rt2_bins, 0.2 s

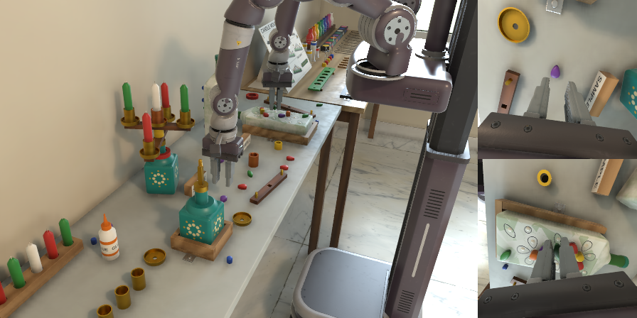R 390 -52 112, 0 0 -100, 91 42 0, 13. L 390 381 63, 1 0 -100, 100 3 1, 27. Base. Camera -3 1253 659, 32 -81 -49, -92 -38 2

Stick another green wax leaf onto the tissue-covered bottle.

0 128 128 112 128 128 132 231 125 129 108 128 128 133 181 128 128 128
